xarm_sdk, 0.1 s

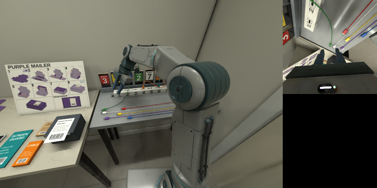R 479 281 136, -9 46 -88, -74 -62 -25, 37. Head -2 38. Camera 10 147 464, 79 -3 -61, -3 -100 0
arm.set_servo_cartesian([478.8, 280.7, 135.9, -164.5, 23.5, -43.6])
arm.set_gripper_position(285)
head.move(-1.9, 37.8)

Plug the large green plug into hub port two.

arm.set_servo_cartesian([470.5, 303.1, 122.1, -167.2, 32.4, -49.4])
